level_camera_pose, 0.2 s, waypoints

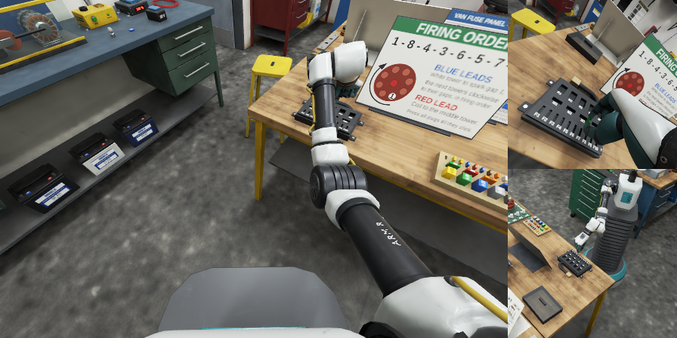R 282 423 591, 2 100 3, 57 -4 82, 5, tips 16 33 124, 16 62 125, 6 45 63, -10 43 56, -22 42 51. Base. Camera 531, 0 81 59, 100 0 0
R570606398502600503557496582005t500500500i500500500m500500500r500500500l500500500 B500500500

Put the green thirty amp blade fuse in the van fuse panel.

R570612397502600503557496582000t503522491i503478491m500500501l501499501
